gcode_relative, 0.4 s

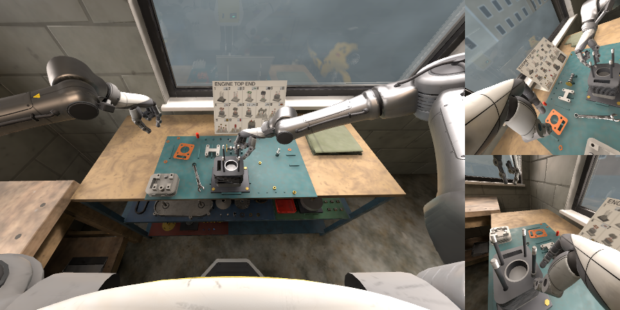R 568 -36 150, -36 31 -88, 69 72 -3, 12, tips 15 31 134, 16 73 135, 7 47 79, -11 43 71. L 574 290 297, 0 0 -100, -82 58 0, 11, tips 15 -31 134, 17 -70 135, 7 -47 80, -11 -44 71. Base. Head 0 50. Camera 133 1 666, 64 0 -77, 0 -100 0

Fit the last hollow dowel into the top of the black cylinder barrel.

T1 G91 G1 X36.6 Y-31.5 Z18.7 A0.0 B0.0 C0.0 S11.0
T1 M100 (index) 0.9 -1.7 0.1
T2 G91 G1 X0.1 Y-0.1 Z0.0 A0.0 B0.0 C0.0 S11.1
